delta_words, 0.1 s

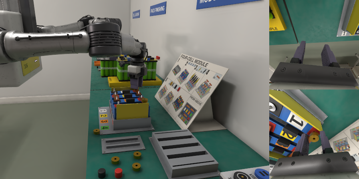R 15 282 913, 0 100 -1, 49 1 87, 33. L -115 175 1097, 0 100 0, -6 0 -100, 46. Base. Camera 1164, 1 32 95, 100 -2 0

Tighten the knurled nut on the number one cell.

R left 1 away 1 ccw 29 L up 1
